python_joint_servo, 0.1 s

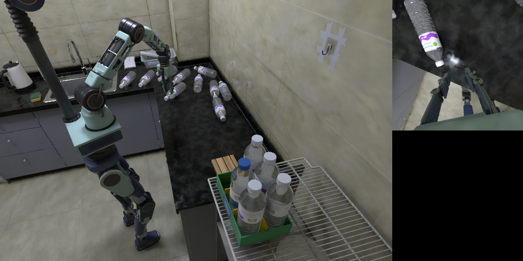R joints -11 49 23 86 -22 50 22, 538 251 142, -1 1 -100, 32 -95 -1, 45. Torso joints 435. Base. Camera -54 -1030 941, 40 65 -65, 82 -57 -6
arm.servo_j([-0.186, 0.855, 0.406, 1.495, -0.386, 0.875, 0.387])
arm.gripper.move(0.045)
torso.move(0.435)
base.move(0.000, 0.000, 0.000)

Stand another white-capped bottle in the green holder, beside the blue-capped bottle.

arm.servo_j([-0.284, 0.957, 0.396, 1.362, -0.399, 0.905, 0.411])
